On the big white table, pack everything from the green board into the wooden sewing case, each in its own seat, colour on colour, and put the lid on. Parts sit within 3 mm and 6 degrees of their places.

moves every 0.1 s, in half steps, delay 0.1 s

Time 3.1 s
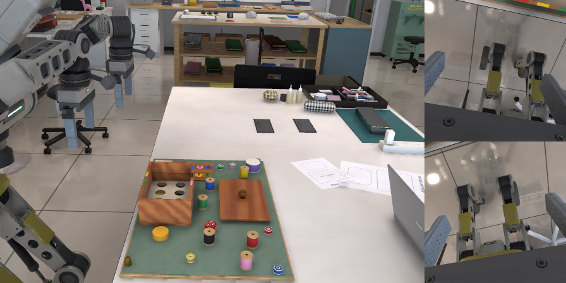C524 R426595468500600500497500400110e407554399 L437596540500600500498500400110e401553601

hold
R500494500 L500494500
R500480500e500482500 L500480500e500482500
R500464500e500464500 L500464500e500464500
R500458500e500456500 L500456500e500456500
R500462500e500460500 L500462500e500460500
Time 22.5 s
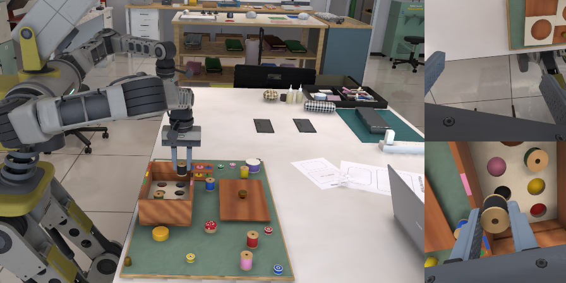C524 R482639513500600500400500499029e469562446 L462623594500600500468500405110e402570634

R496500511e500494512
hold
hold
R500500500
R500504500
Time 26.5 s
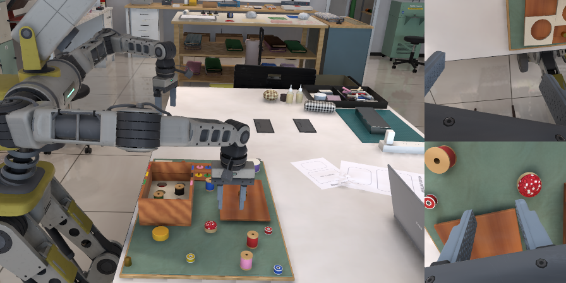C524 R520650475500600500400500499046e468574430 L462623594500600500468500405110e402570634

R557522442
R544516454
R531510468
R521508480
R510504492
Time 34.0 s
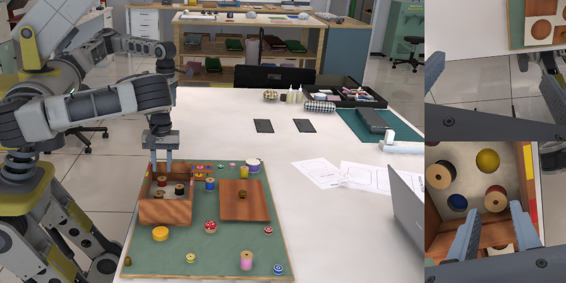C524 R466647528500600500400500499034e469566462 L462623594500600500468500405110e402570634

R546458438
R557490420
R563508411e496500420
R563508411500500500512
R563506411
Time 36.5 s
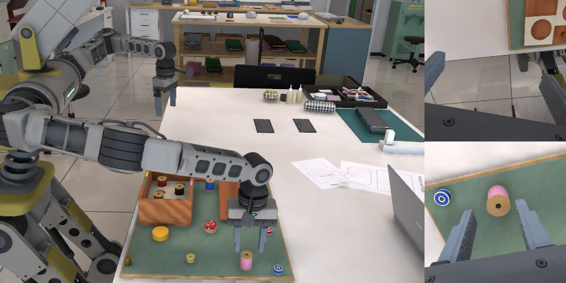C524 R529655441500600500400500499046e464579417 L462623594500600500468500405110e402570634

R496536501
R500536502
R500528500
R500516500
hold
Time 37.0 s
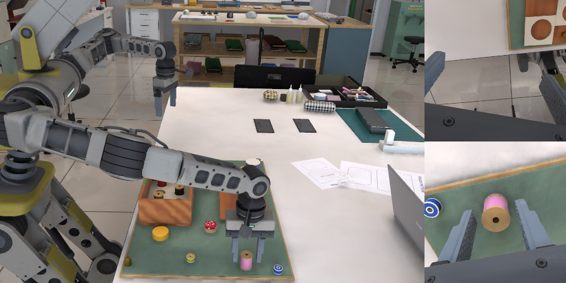C524 R528663441500600500400500499046e464583418 L462623594500600500468500405110e402570634

R500502500
R500500500500500500479
hold
hold
R500500500500500500495
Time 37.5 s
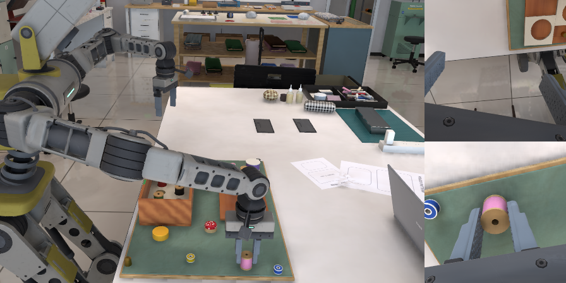C524 R528664441500600500400500499028e464583418 L462623594500600500468500405110e402569634

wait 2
R498482502
R494464509
R483456525
R469458543
R455460560e492460490
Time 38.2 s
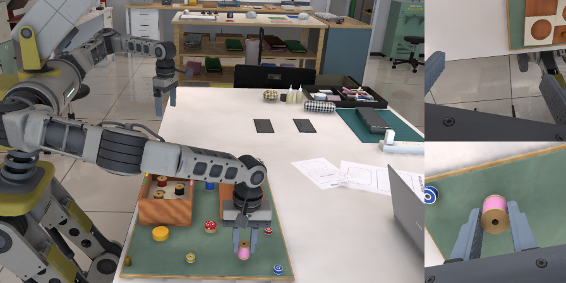C524 R525657445500600500400500499028e463579416 L462623594500600500468500405110e402569634

R447462571e498462500
R443466576e499468504
R443466576e500470508
R443466576
R443466578500500502500
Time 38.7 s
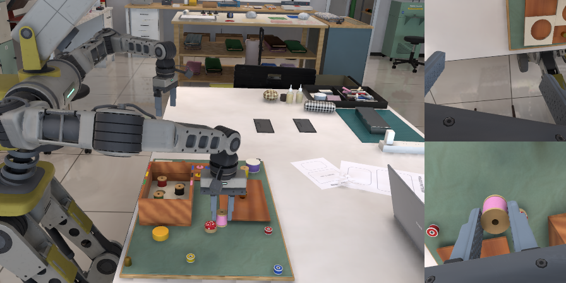C524 R511647464501600500400501499028e462569416 L462623594500600500468500405110e402570634

R443466578
R443470578
R443480578
R441490580
R443496580e514484550
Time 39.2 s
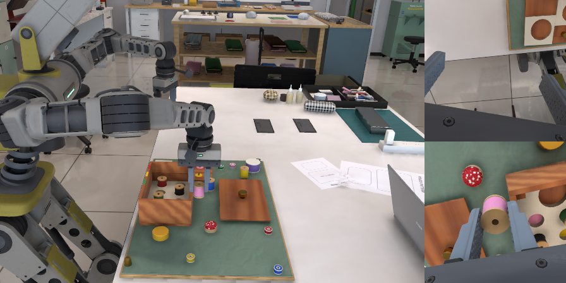C524 R495640485500600500400500499028e464563423 L462623594500600500468500405110e402570634

R444500574e513484554
R452502564
R463502552
R474502536
R483502523
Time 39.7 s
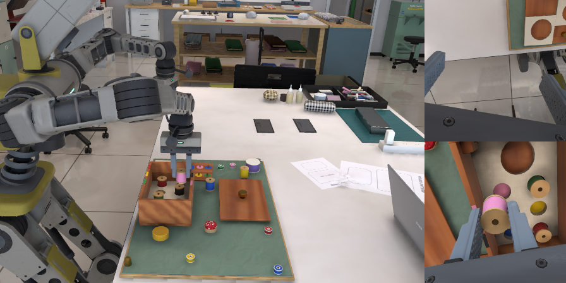C524 R482640503500600500400500499028e467560436 L462623594500600500468500405110e402570634

R492500511
R497500504
hold
hold
R500520500
R500544500
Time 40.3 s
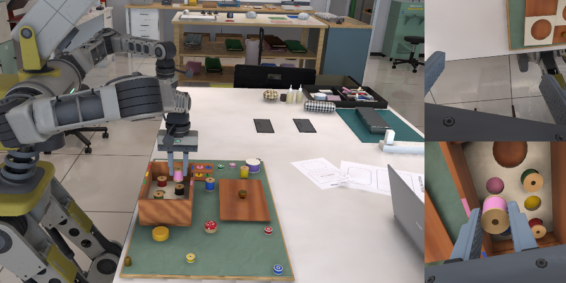C524 R481640505500600500400500499028e468560438 L462623594500600500468500405110e402570634

R500564500
R500572500
R500564500
R500550500
R500532500
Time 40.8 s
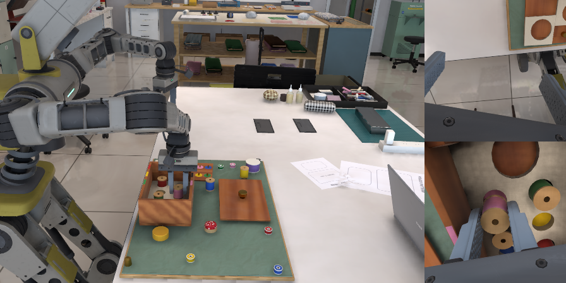C524 R481656505500600500400500499028e470569441 L462623594500600500468500405110e402570634

R500520500
hold
hold
hold
R500504500
R500510500
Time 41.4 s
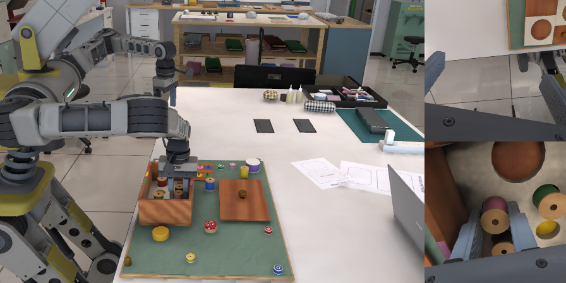C524 R481660505500600500400500499028e471572442 L462623594500600500468500405110e402570634

R500510500
R502504500500500498510
R500500500500500498505
R500500500
hold
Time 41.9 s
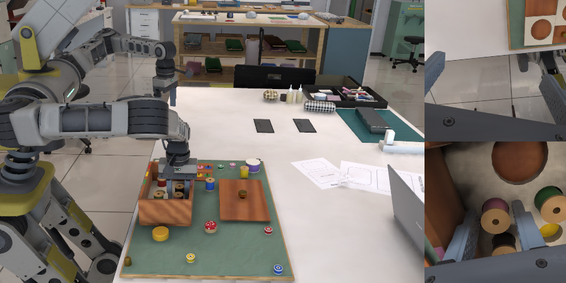C524 R481662505500600500400500499037e471573442 L462623594500600500468500405110e402570634

R500498500
R500482500
R500464500e495472493
R500444500
R500430500
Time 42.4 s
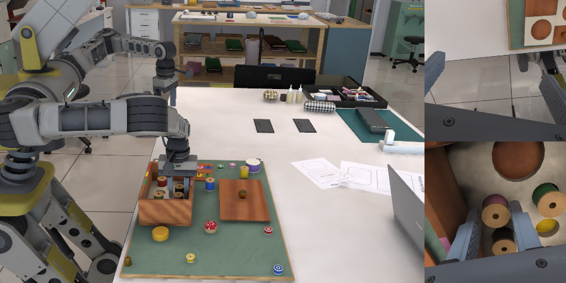C524 R481658505501600500400501499033e470570441 L462623594500600500468500405110e402570634

R500426500
R500432500
R500446500
R500462500
R500480500
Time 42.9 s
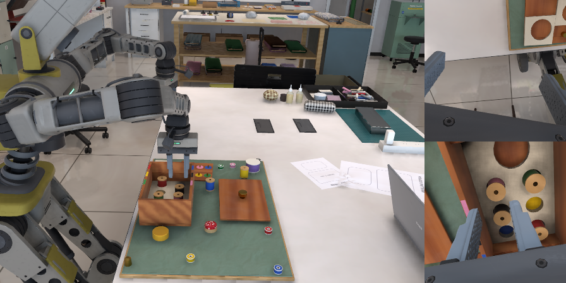C524 R481640505501600500400501499033e468561438 L462623594500600500468500405110e402570634

hold
hold
hold
B500500497
B500500486
B500500471
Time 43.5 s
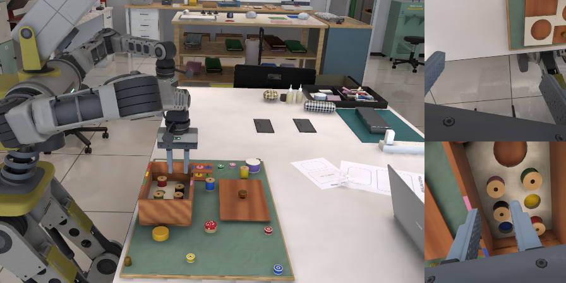C524 R481638504500600500400500499033e467560437 L462623594500600500468500405110e402570634

B500500457
R500500498 L502500498 B500500445
R500500498500502500500 L502500498 B500500435
B500500429
R498500498 L500500498 B500500427
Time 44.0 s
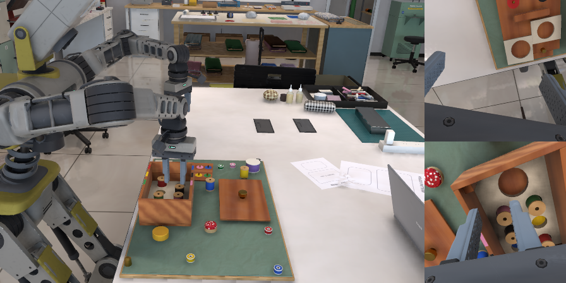C524 R479638487500600500401500516033e454560423 L477623578500600500452500412110e424570628

B500500429
R500500500 B500500433
B500500441
B500500452
B500500465
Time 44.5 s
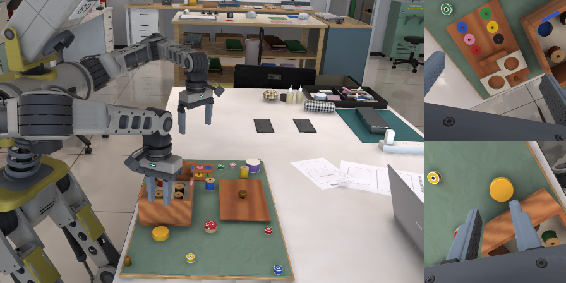C524 R471638462500600500409500541033e431560407 L492623551499600500431500427110e454569612

R501500502 L499500502 B500500479
hold
R501500502 L499500504
R501500502
L500500500
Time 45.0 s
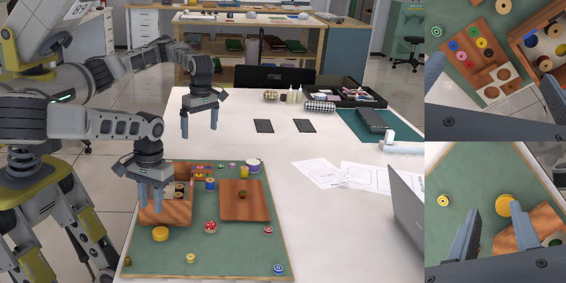C524 R468638456500600500412500548033e424560404 L495623543500600500427500432110e461570607

hold
hold
hold
R501492483500494500500 L505510494500506500460
R502484464500488500500 L509522489500514500460
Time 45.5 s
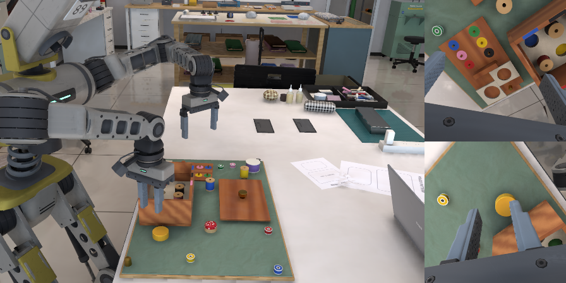C524 R468638456500600500412500547033e424560404 L495623543500600500426500432110e461570607

R502474445500482500500 L514536483500520500460
R502468432500478500500 L519544480500524500472
R504462417500472500500 L523554474500530500500
R504460409500470500500 L525560472500534500500
R502462418500474500500 L525568472499532498500
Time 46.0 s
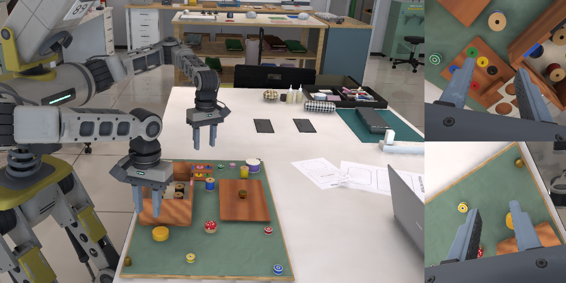C524 R469629438501600500404501528033e415559395 L500635538499600500413499451047e466570602

R503468434501478502500 L523574474499530498500e531510465
R502478453501482502500 L517570480500524500500e527508467
R501486468498488501500 L512560486500516500500
R501492483 L508542491499510498500
L503526497499506498500
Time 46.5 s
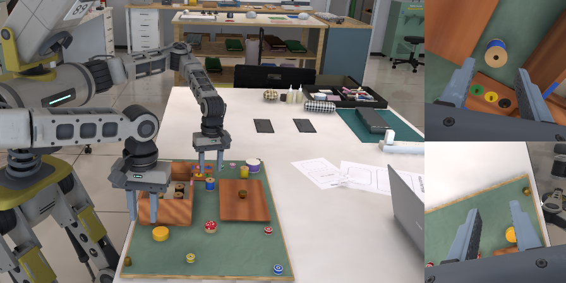C524 R469623424500600500401500512033e407559389 L504653532499600501404500471047e474572593

R500502500500500500500 L502512499
L500504500
hold
R500500500
L500502500
L499514498
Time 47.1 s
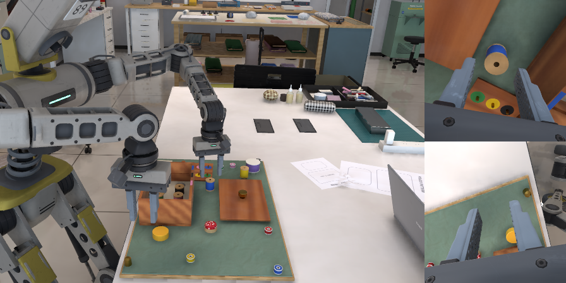C524 R469623424500600500401500512033e407559389 L505655532500600500404500473047e475574592

L498526499
L498534499
L499534498
L499526498
L500516500498500501500
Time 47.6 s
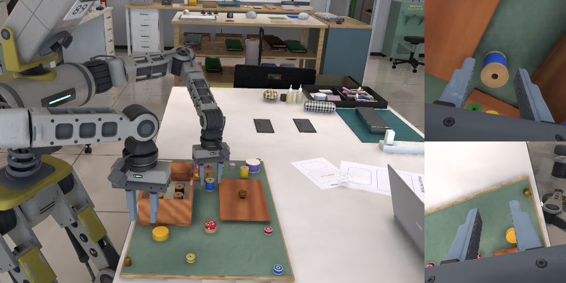C524 R469623424500600500401500512033e407559389 L504662532500600500404500473047e476576591

hold
hold
hold
L500500500500500500479
hold
